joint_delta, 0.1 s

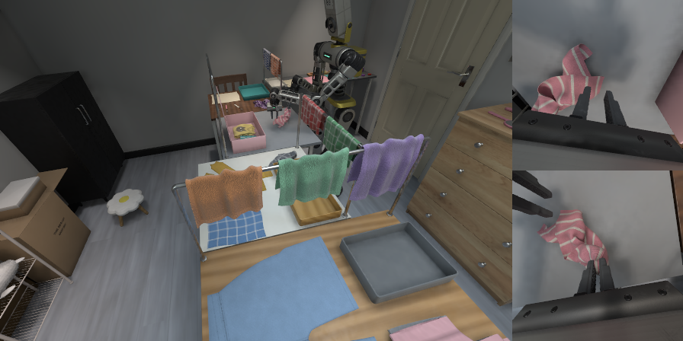R joints -3 4 -29 126 -7 -107 27, 333 -104 877, 29 0 -96, -1 -100 0, 8. L joints 34 -12 -24 65 19 -98 105, 471 -27 846, -7 -25 -97, 97 -25 0, 26. Torso joints 486. Base. Camera 885 1452 1583, -12 -76 -64, -98 21 -6

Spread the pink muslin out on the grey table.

R500500500500500500500498 L499498500501499500503500 B500500500
